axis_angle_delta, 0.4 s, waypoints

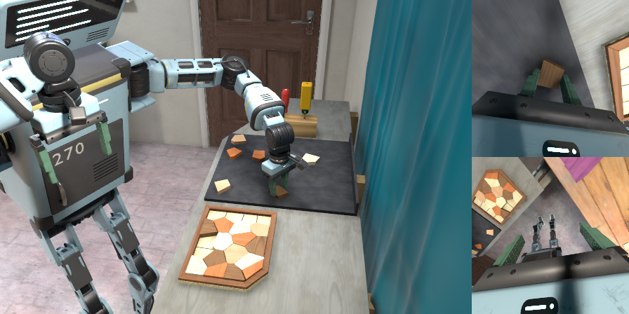R 399 -167 447, 0 0 -100, 0 -100 0, 110. L 463 438 33, 1 1 -100, -20 -98 -1, 42. Base. Camera 1050 -467 877, -54 63 -55, 77 63 -3

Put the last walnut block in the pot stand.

right position: 0.0 0.0 0.0
left position: 0.4 -1.1 3.7; rotation: 0.02 0.04 -1.00 4.0; gripper: 3.6
base: 0.0 0.0 0.0
